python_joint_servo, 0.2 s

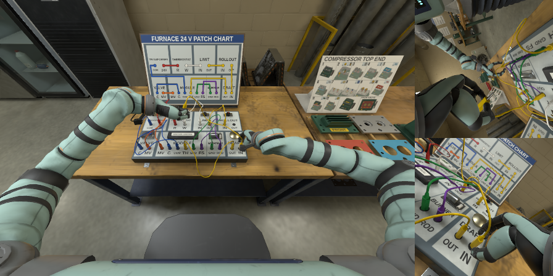R joints 45 57 -59 121 49 -79 103, 457 -156 72, 4 18 -98, 100 0 4, 27, tips 13 20 104, 20 59 105, 5 60 105. L joints 40 46 -25 109 112 -61 -90, 501 81 236, 73 -51 -46, 57 82 0, 2, tips 15 -28 90, 16 -48 92, 5 -37 52. Torso joints 288. Base. Head 0 49. Camera 112 0 587, 59 0 -80, 0 -100 0
right.servo_j([0.782, 1.000, -1.034, 2.113, 0.848, -1.370, 1.796])
right.gripper.move(0.027)
right.move_thumb(0.013, 0.020, 0.104)
right.move_index(0.020, 0.059, 0.105)
right.move_middle(0.005, 0.060, 0.105)
left.servo_j([0.692, 0.802, -0.436, 1.906, 1.951, -1.073, -1.565])
left.gripper.move(0.002)
left.move_thumb(0.015, -0.028, 0.090)
left.move_index(0.016, -0.048, 0.092)
left.move_middle(0.005, -0.037, 0.052)
torso.move(0.288)
base.move(0.000, 0.000, 0.000)
head.move(0.000, 0.851)

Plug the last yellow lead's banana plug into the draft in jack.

right.servo_j([0.863, 0.962, -1.057, 2.125, 0.962, -1.575, 1.837])
right.gripper.move(0.013)
right.move_thumb(0.014, 0.035, 0.100)
right.move_index(0.019, 0.052, 0.103)
right.move_middle(0.005, 0.053, 0.103)
left.gripper.move(0.000)
left.move_thumb(0.016, -0.035, 0.087)
left.move_index(0.017, -0.042, 0.089)
left.move_middle(0.005, -0.038, 0.052)
head.move(0.001, 0.849)
